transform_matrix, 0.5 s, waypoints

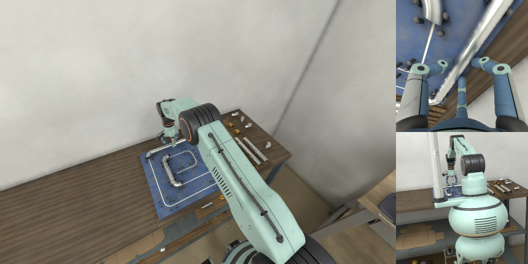R 649 39 832, 0 1 -100, 100 0 0, 42, tips 0 -28 146, 25 14 147, -25 14 147. Base. Camera 45 173 1529, 63 -32 -71, -45 -89 0
matrix: 0.001 1.000 -0.002 0.649 1.000 -0.001 0.011 0.039 0.011 -0.002 -1.000 0.832; gripper: 0.042; thumb: 0.000 -0.028 0.146; index: 0.025 0.014 0.147; middle: -0.025 0.014 0.147
base: 0.000 0.000 0.000

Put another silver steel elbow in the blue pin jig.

matrix: 0.001 1.000 -0.002 0.648 1.000 -0.001 0.011 0.040 0.011 -0.002 -1.000 0.852; gripper: 0.041; thumb: 0.000 -0.029 0.146; index: 0.024 0.014 0.147; middle: -0.024 0.014 0.147
